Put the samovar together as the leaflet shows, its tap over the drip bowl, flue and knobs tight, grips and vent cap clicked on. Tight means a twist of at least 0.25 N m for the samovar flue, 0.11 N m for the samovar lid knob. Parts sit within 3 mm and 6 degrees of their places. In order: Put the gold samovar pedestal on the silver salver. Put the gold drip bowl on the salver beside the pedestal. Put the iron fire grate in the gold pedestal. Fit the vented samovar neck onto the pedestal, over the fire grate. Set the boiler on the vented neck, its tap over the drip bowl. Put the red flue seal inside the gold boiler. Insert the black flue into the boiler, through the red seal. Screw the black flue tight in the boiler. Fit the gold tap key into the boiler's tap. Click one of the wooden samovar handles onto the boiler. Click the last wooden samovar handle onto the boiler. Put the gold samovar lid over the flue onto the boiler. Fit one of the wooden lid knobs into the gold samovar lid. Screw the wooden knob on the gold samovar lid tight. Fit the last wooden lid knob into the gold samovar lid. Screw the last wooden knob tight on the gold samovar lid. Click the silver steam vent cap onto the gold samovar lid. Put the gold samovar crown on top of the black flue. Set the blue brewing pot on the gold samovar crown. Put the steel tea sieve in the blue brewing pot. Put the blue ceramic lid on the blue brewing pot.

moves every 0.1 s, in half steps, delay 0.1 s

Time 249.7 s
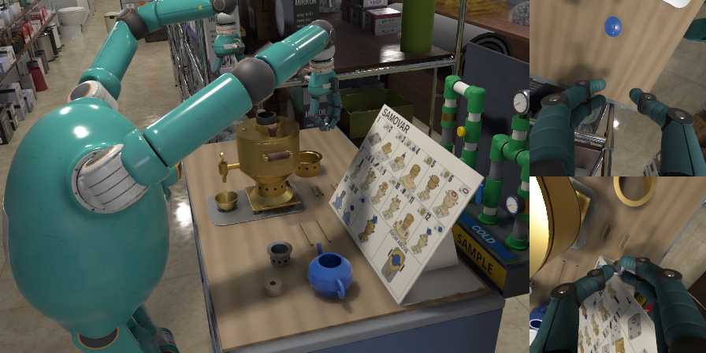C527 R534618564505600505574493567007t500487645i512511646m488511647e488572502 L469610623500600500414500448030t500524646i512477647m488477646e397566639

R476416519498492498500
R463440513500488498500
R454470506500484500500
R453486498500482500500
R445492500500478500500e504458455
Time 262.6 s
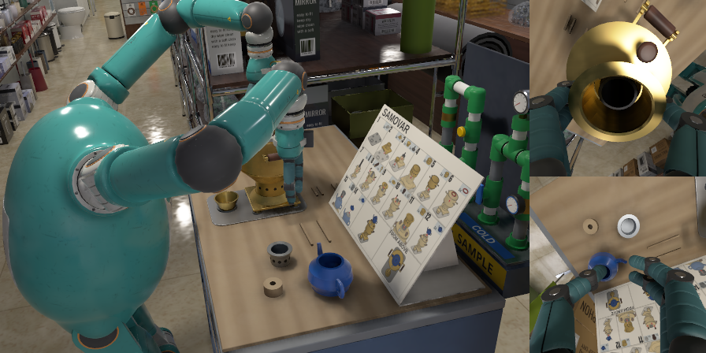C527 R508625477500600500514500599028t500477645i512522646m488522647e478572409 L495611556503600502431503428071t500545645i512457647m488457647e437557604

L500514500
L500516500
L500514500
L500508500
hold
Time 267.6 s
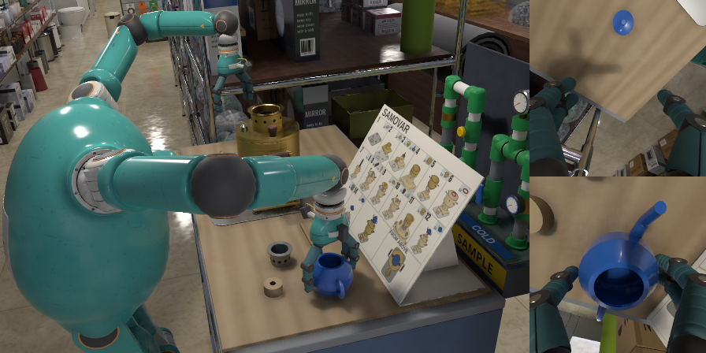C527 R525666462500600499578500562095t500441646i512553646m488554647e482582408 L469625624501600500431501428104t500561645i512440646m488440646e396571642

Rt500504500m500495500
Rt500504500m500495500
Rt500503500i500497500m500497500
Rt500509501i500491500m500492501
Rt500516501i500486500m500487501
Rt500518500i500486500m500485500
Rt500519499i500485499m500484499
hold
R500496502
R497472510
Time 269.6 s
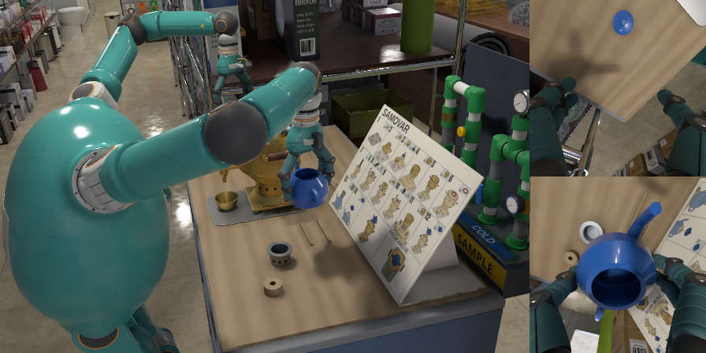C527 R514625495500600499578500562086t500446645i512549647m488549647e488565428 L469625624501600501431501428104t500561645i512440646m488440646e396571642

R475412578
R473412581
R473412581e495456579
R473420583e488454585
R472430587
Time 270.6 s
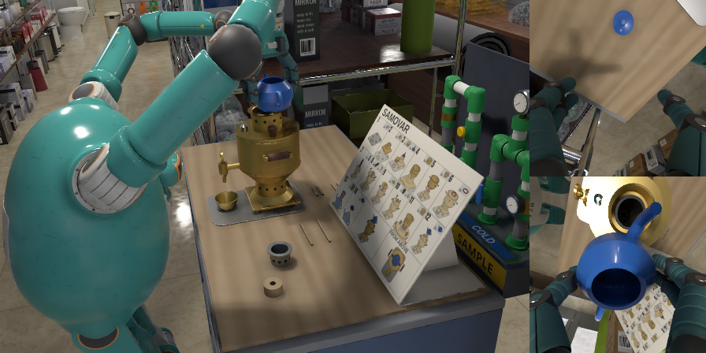C527 R498592544499600499578501563086t500446645i512549647m488549647e484550477 L469625624500600501431501428104t500561645i512440646m488440646e396571642

R480518557
R492514527
R499504508
hold
hold
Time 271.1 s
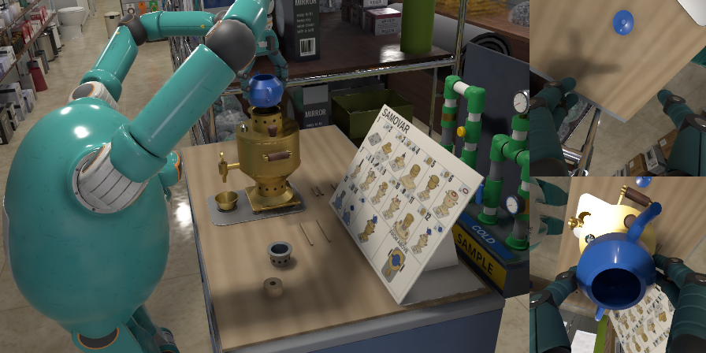C527 R495594555500600499578501562086t500446645i512549647m488549647e483551484 L469625624500600501431501428104t500561645i512440646m488440646e396571642

R500506500
R500516500500502500500
R500518500
R500516498
R500514500
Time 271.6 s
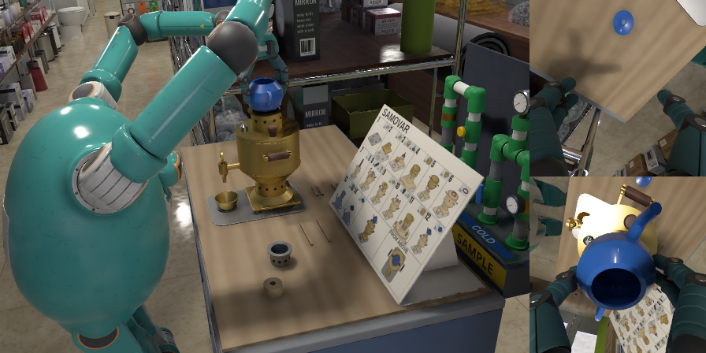C527 R495598555500600499579501562086t500446645i512549647m488549647e484552483 L469625624500600500431501428104t500561645i512440646m488440646e396571642

R500514500
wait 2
R500500500
hold
Rt500515500i500490500m500489500
Rt500505500i500497500m500496500
Rt500499500i500501500m500501500
Rt500498500i500502500m500502500
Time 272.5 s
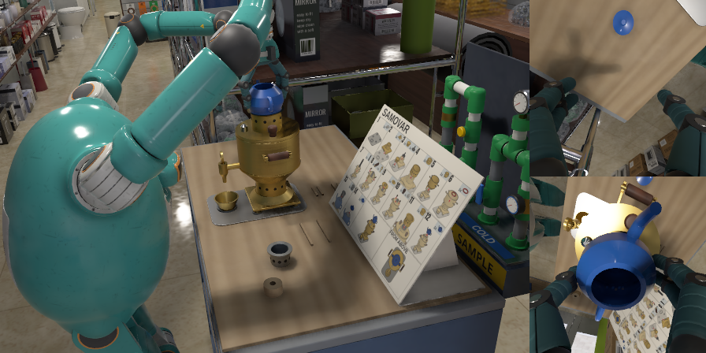C527 R495600555500600500579501562090t500443645i512551647m488551647e485553483 L469625624501600500431501428104t500561645i512440646m488440646e396571642

Rt500497500i500503500m500503500
Rt500496500i500504500m500504500
R500496500t500491500i500511500m500511500
R500480500t500494500
R498462500t500497500
R498454500m500502500
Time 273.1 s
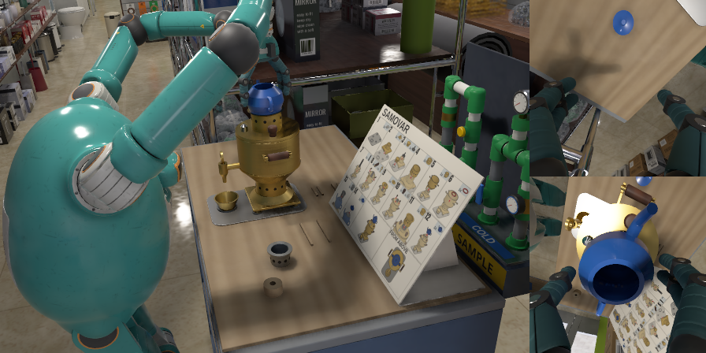C527 R495596555500600500579501562108t500436645i512561647m488562647e484552484 L469625624500600500431501428104t500561645i512440646m488440646e396571642

R500454500t500501500e481484509
R500456500e480482513
R500460500
R500476500
hold
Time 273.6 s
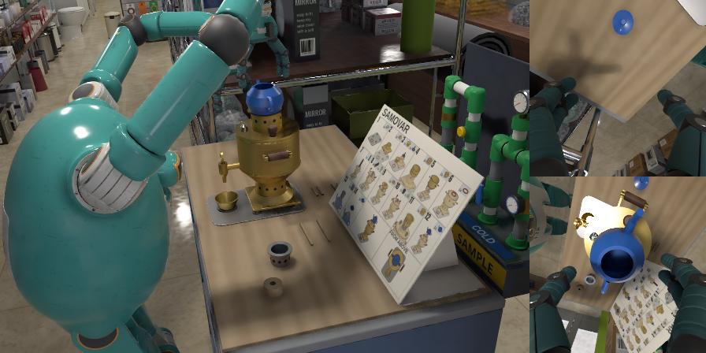C527 R495585555499600500579501562108t500437645i512562647m488562647e480549486 L469625624501600500431501428104t500561645i512440646m488440646e396571642

hold
hold
R505484453t500509500i500492500m500492500
R509472406t500512500i500488500m500488500
R508486388t500511500i500488500m500488500e517486389
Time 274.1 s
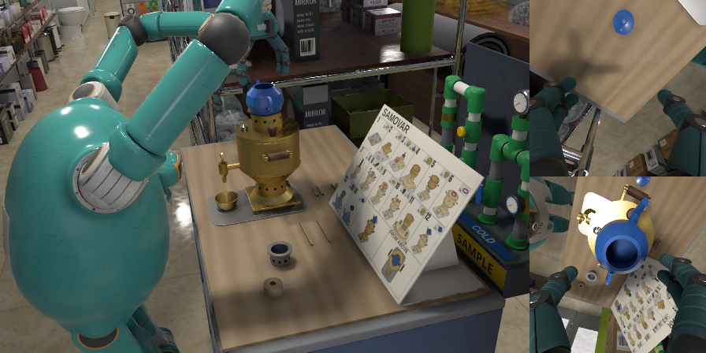C527 R496582545500600500579500562095t500444645i512556647m488556647e481547476 L469625624501600500431501428104t500561645i512440646m488440646e396571642

R507516394t500507500i500495500m500495500e515500393
R508550410t500504500i500495500m500495500e518514400
R508578426t500494500i500498500m500499500e522528410
R507592432t500498501i500494500m500494500e521534418
R505598433t500503500i500499500m500498500e515538423
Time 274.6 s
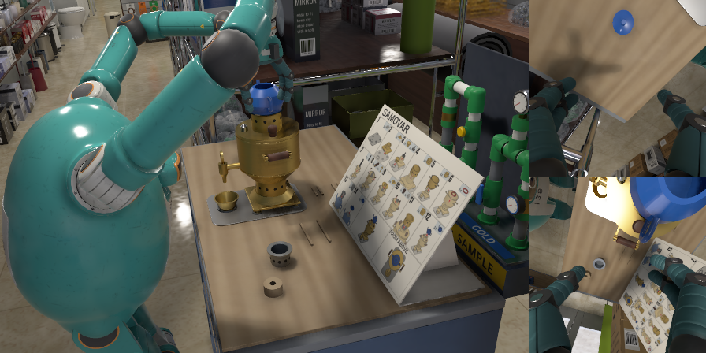C527 R498600520500600500579500562083t500447646i512547647m488547647e486551449 L469625624500600500431501428104t500561645i512440646m488440646e396571642

R503600433i500497500m500497500e512540426
R505598435i500501500m500501500e506538430
R505600435
R505602435
R505600435
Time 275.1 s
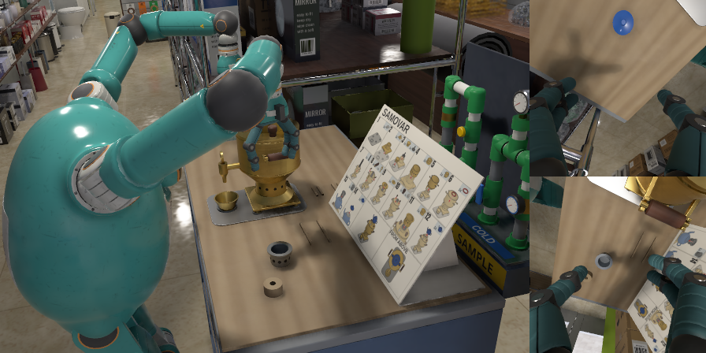C527 R499628502500600499579500562078t500452645i512547647m488547647e488563430 L469625624501600500431501428104t500561645i512440646m488440646e396571642

R505600435
R505598437
R504596441e489534453
R502590455
R502576469 L500500500
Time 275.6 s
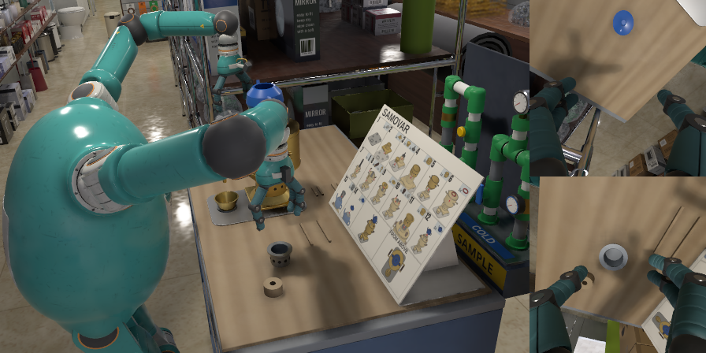C527 R499652487500600499579500561078t500452645i512547647m488547647e486574418 L469625624500600500431501428104t500561645i512440646m488440646e396571642

R500546484
hold
hold
hold
R500512502
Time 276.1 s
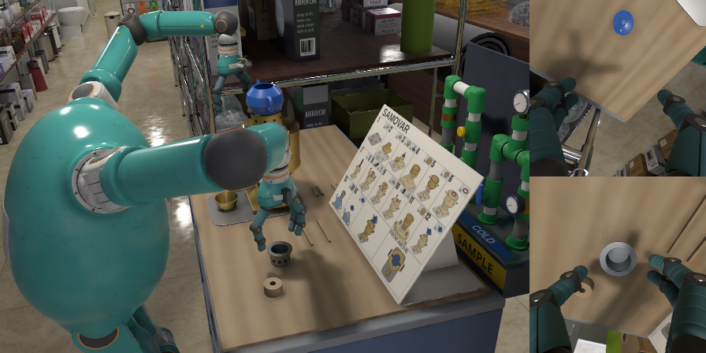C527 R499658485500600499579500561078t500452645i512547647m488547647e487576416 L469625624501600500431501428104t500561645i512440646m488440646e396571642

R500524502502500500500
R500526502
R500520500
R500518500
R500518500
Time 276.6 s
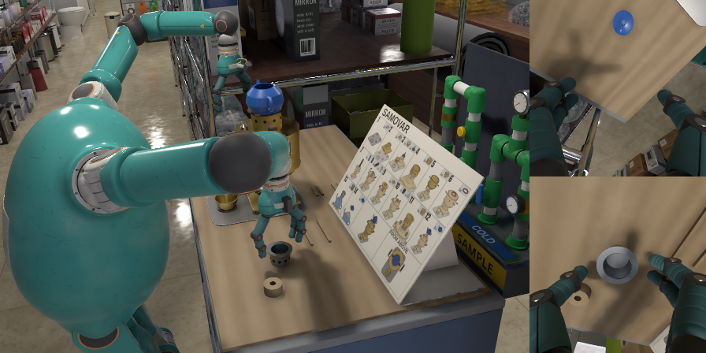C527 R500663486500600500579500561078t500452645i512547647m488547647e488579417 L469625624501600500431501428104t500561645i512440646m488440646e396571642

hold
hold
hold
Rt500504500i500495500m500495500
hold
Ri500495500m500495500
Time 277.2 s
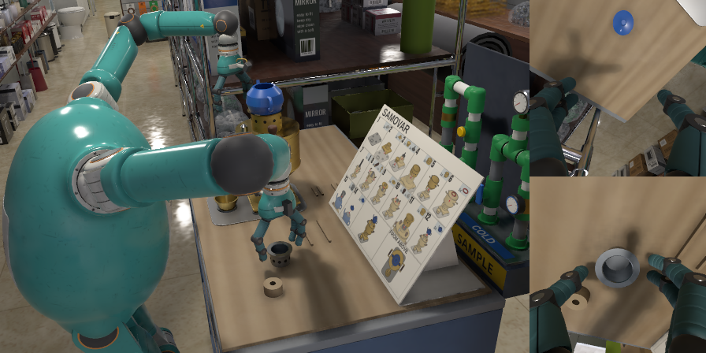C527 R500665486501600500579500561072t500454645i512544647m488544647e489579418 L469625624501600500431501428104t500561645i512440646m488440646e396571642

Rt500503500i500495500m500495500
Rt500504500i500495500m500495500
Rt500505500i500495500m500495500
Rt500505500i500495500m500495500
Rt500505500i500495500m500495500
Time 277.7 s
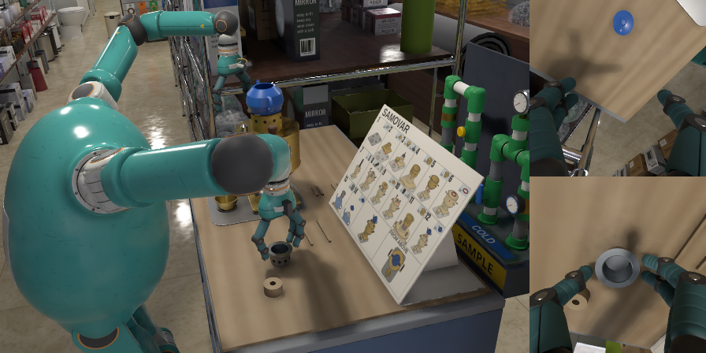C527 R500665486501600500579500561059t500461645i512536647m488536647e489579418 L469625624501600500431501428104t500561645i512440646m488440646e396571642

Rt500505500i500495500m500495500
Rt500505500i500495500m500495500
Rt500501500i500499500m500495500
Rt500502500i500498500m500498500
Rt500507499i500495499m500496499
Rt500512498i500492499m500493499
Ri500491498m500492498
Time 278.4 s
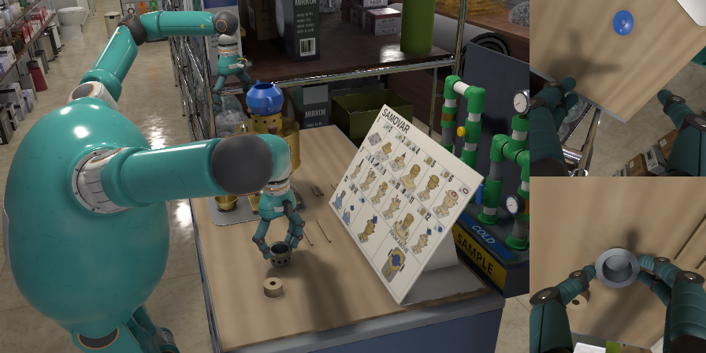C527 R500665486501600500579500561052t500464645i512533647m488533647e489579418 L469625624501600500431501428104t500561645i512440646m488440646e396571642

Rt500512497i500490498m500491498
Rt500512498
hold
hold
R499474506
R500444516
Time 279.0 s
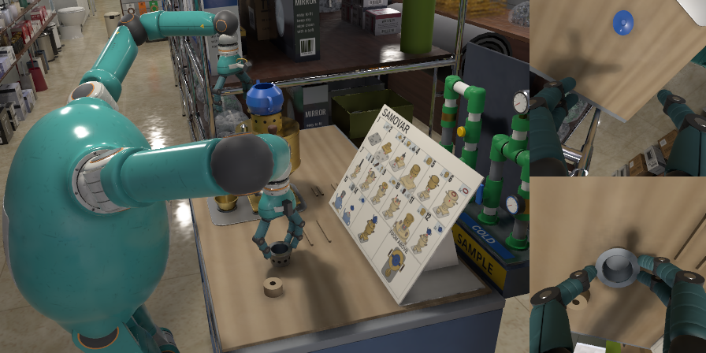C527 R499663486500600500579500561042t500469645i512529646m488529646e489578418 L469625624500600500431501428104t500561645i512440646m488440646e396571642

R500424528t500510498i500492499m500492499e494464517
R498414541t500507499i500493500m500493500
R497410549t500499502i500501502m500500502
R497442533t500500503i500499502m500499502
Rt500501502i500498501m500497501
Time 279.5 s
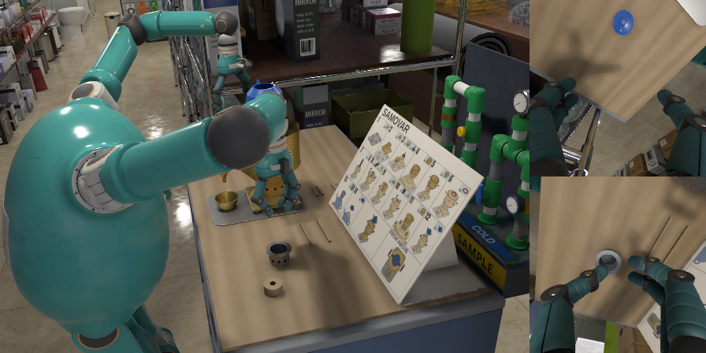C527 R499642496501600500579499561027t500478645i512522647m488522647e488570423 L469625624500600500431501428104t500561645i512440646m488440646e396571642

Rt500504500i500496500m500495500
R500500500t500505500i500495500m500495500
Rt500505500i500495500m500495500
Rt500505500i500495500m500495500
Rt500505500i500495500m500495500
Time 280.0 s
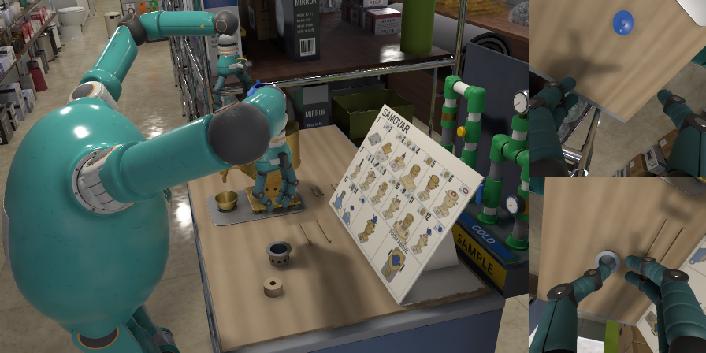C527 R499642496500600500579500561013t500485645i512515647m488514647e488570424 L469625624501600500431501428104t500561645i512440646m488440646e396571642

Rt500505500i500495500m500495500
Rt500505500i500495500m500495500
Rt500505500i500495500m500495500
Rt500505500i500495500m500495500
R499508494t500494500i500505500m500506500
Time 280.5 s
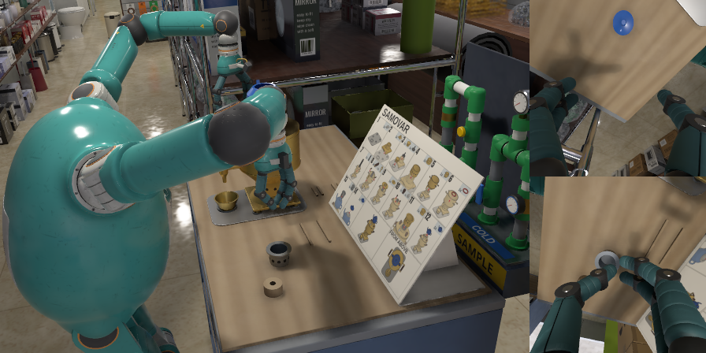C527 R499642496500600500579500561000t500492645i512509647m488508647e488570424 L469625624501600500431501428104t500561645i512440646m488440646e396571642

R501534478t500484500i500515500m500515500
R501560462t500476500i500523500m500523500
R500570454t500473500i500526500m500527500
R500564458500500500500t500474500i500526500m500527500
R501538476
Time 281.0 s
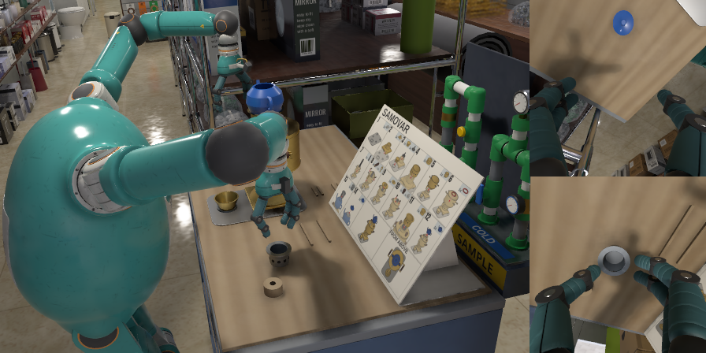C527 R499657486500600500579500561066t500457646i512540647m488541647e487576417 L469625624501600500431501428104t500561645i512440646m488440646e396571642

hold
hold
hold
R500512500
R500524500
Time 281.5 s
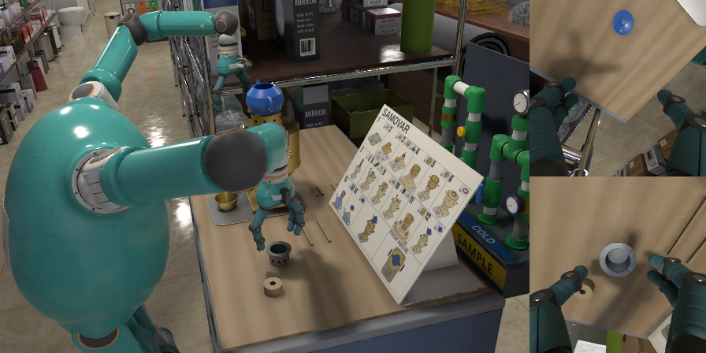C527 R499659486500600500579500561078t500452646i512547647m488547647e487577416 L469625624501600500431501428104t500561645i512440646m488440646e396571642

R498526500
R498522500
R500520500
R500518500e505502509
R500510500e503498510
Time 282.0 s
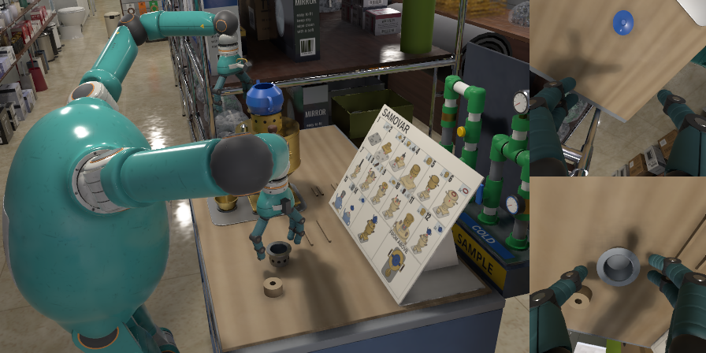C527 R499665486500600500579500561078t500452646i512547647m488547647e489579418 L469625624500600500431501428104t500561645i512440646m488440646e396571642

hold
R500500500500500500500
hold
Rt500504500i500496500m500496500
Rt500505500i500495500
Rm500496500
Rt500503500i500495500m500495500
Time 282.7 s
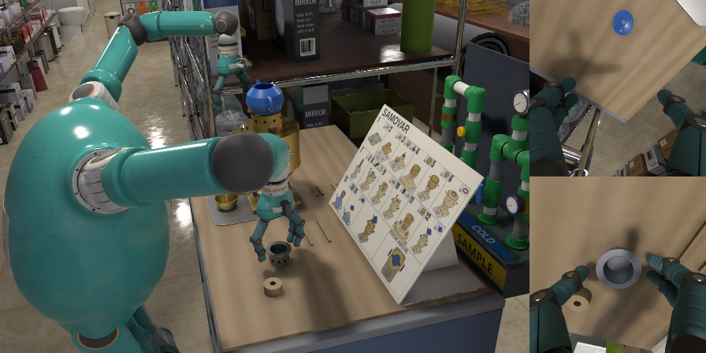C527 R499665486500600500579500561071t500455646i512543647m488544647e489579418 L469625624501600500431501428104t500561645i512440646m488440646e396571642

Rt500504500i500495500
Rt500504500i500495500m500495500
Rt500505500i500495500m500495500
Rt500505500i500495500m500495500
Rt500505500i500495500m500495500
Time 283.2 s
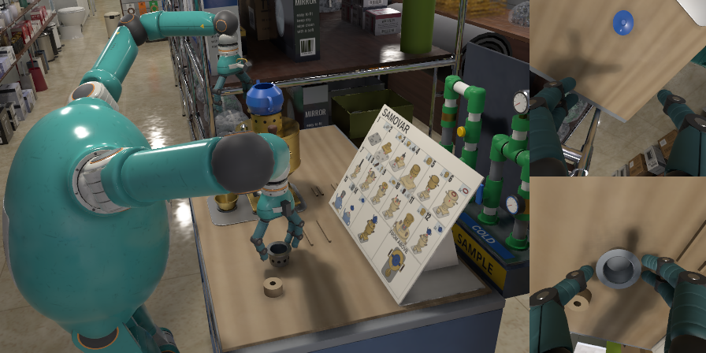C527 R499665486500600500579500561058t500462646i512536647m488537647e489579418 L469625624501600500431501428104t500561645i512440646m488440646e396571642

Rt500505500i500495500m500495500
Rt500502500i500499500m500495500
Ri500499500m500499500
Rt500506499i500496499m500497499
Rt500510498i500492499m500494499
Rt500513497i500490498m500491498
hold
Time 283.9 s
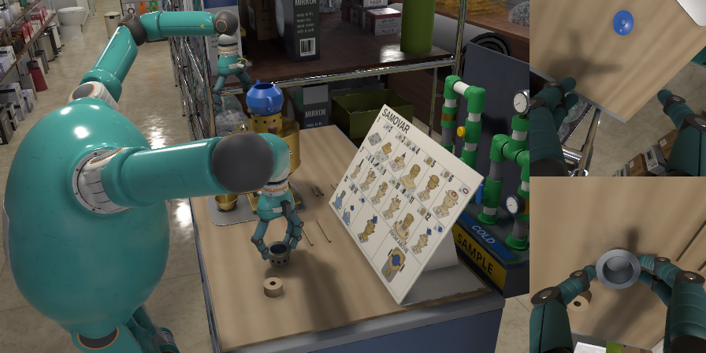C527 R499665486500600500579500561052t500465646i512533647m488534647e489579418 L469625624500600500431501428104t500561645i512440646m488440646e396571642

Ri500490498m500490498
hold
hold
R501472506
R500442516
R498424529
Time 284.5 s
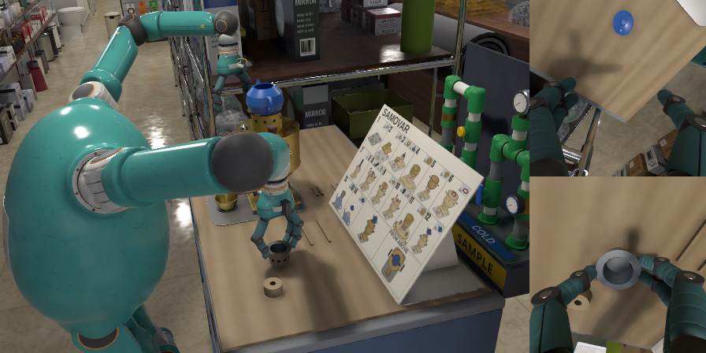C527 R499661487500600500579500561051t500465645i512533647m488534647e488577418 L469625624500600500431501428104t500561645i512440646m488440646e396571642

R498416541
R499406549
R498402555e502454544
R496402557e501454548
R496402555e499456551
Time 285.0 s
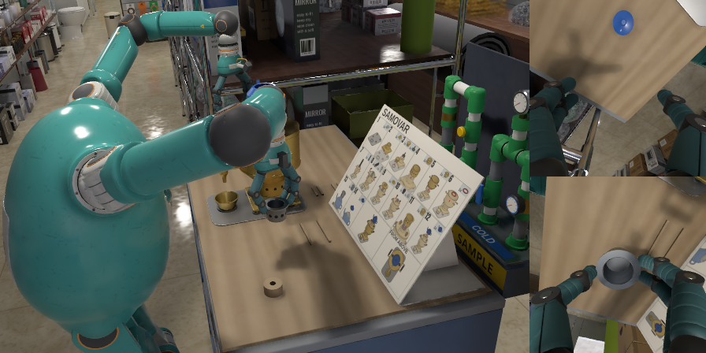C527 R498636499500600500579500562051t500465645i512533647m488534647e489566428 L469625624500600500431501428104t500561645i512440646m488440646e397571642

R498400555
R498406555
R498402557
R496402557
R496402555e487458564
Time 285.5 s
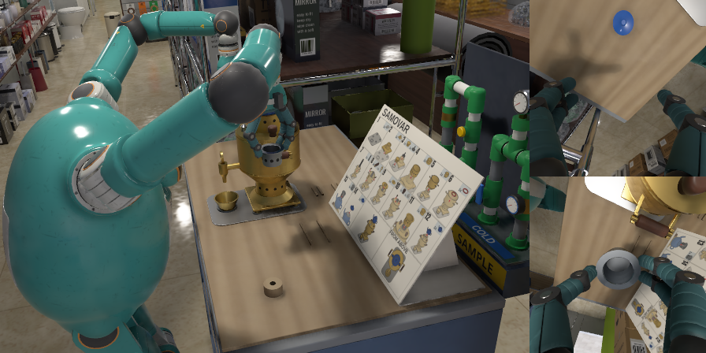C527 R497609514500600500579500562051t500465645i512533647m488534647e488556443 L469625624500600501431501428104t500561645i512440646m488440646e396571642

R498402555e481458567
R498404557e482464573
R496410559e481468579
R496428569e477474584
R495444579
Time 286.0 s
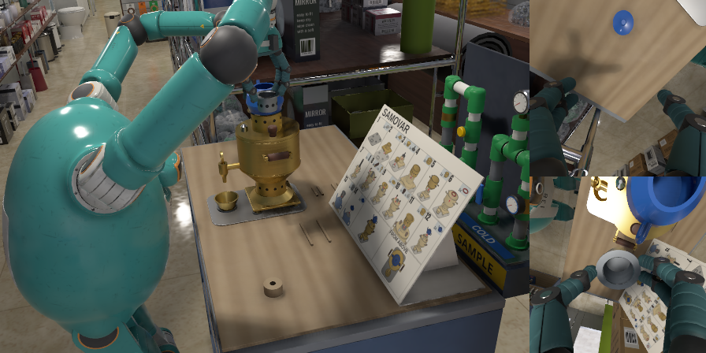C527 R496581532499600500579501562051t500465645i512533647m488534647e483546463 L469625624500600501431501428104t500561645i512440646m488440646e397571642

R494470590
R493492594
R495512579
R498520555
R500514526
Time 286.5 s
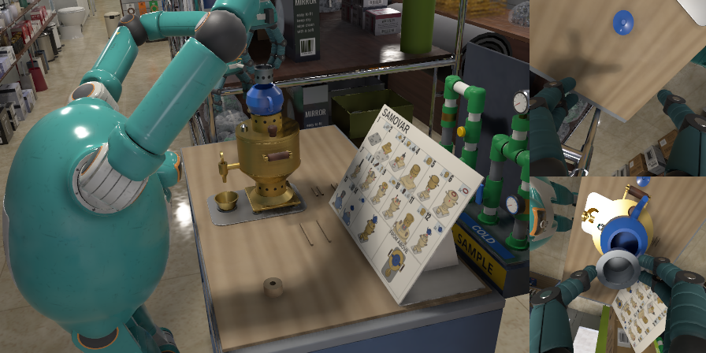C527 R495579553499600499579501562051t500465645i512533647m488534647e479548487 L469625624500600500431501428104t500561645i512440646m488440646e397571642

hold
R500500500
hold
hold
R498508500
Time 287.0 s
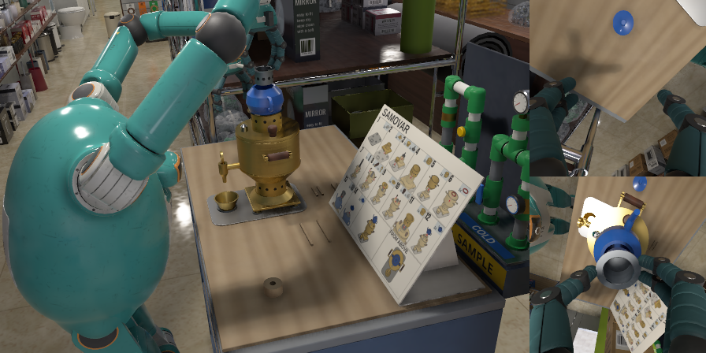C527 R495580555499600500579501562051t500465645i512533647m488534647e479548487 L469625624501600500431501428104t500561645i512440646m488440646e396571642

R496514499502500498500
R498518498e502496488
R500518500
R500520500
R502528500
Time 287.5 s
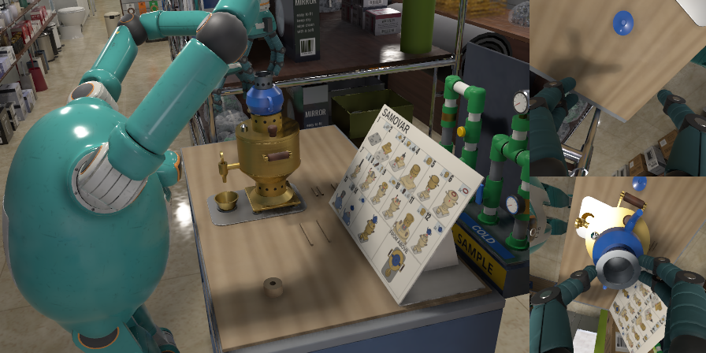C527 R494585555500600501579499562051t500465645i512533647m488534647e480548485 L469625624500600500431501428104t500561645i512440646m488440646e396571642

R502526500
R500524500
R498514500
hold
R500500500
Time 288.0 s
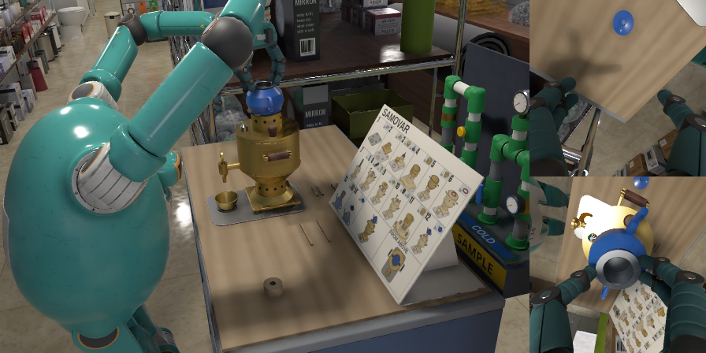C527 R495590555500600501579499562051t500465645i512533647m488534647e482550484 L469625624501600500431501428104t500561645i512440646m488440646e396571642

hold
Rt500509499i500493499m500493499
Rt500503500i500498500m500498500
Rt500499500i500501500m500501500
Rt500498500i500502500m500502500
Rt500497500i500503500m500503500
Rt500496500i500504500m500504500
Rt500494500i500507500m500506500
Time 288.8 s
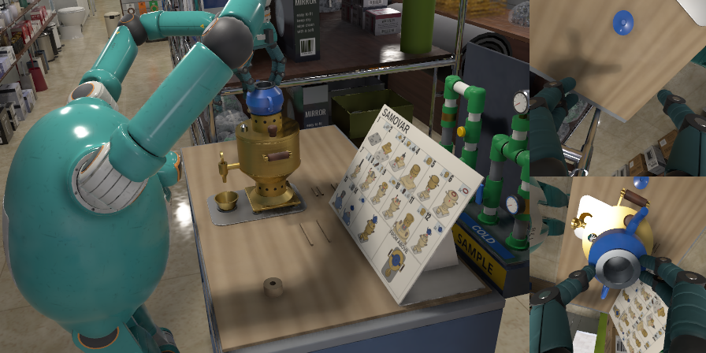C527 R495590555500600501579499562057t500462646i512536647m488536647e482550484 L469625624501600500431501428104t500561645i512440646m488440646e396571642

hold
hold
Rm500502500
R500498500
R500486500
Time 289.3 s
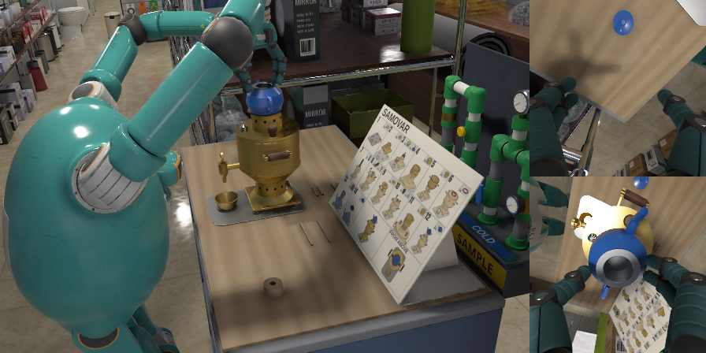C527 R495590555500600501579499562068t500457646i512542647m488542647e482550484 L469625624500600500431501428104t500561645i512440646m488440646e396571642

R500472500
R498466500
R498468502
R500480500
hold
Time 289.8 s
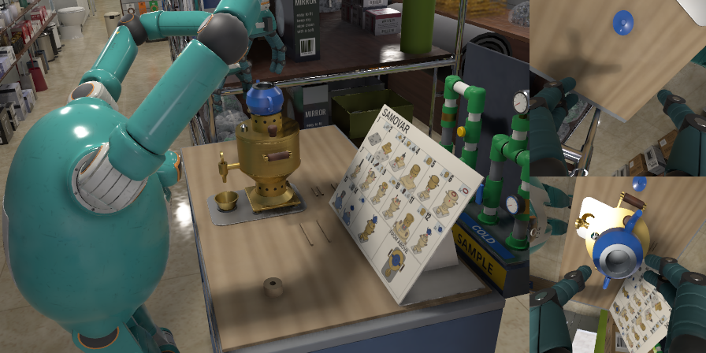C527 R494582555500600501579499562068t500457646i512542647m488542647e479548486 L469625624501600500431501428104t500561645i512440646m488440646e396571642

hold
R500500500
R503500494 L503506495500498500500t500494500i500505500m500505500
R518500459e509490460 L519536477502492498500t500486500i500512500m500512500
R537500420 L538570456504484497500t500488500i500513500m500513500
R547504401 L547584445506480497500i500513500m500513500
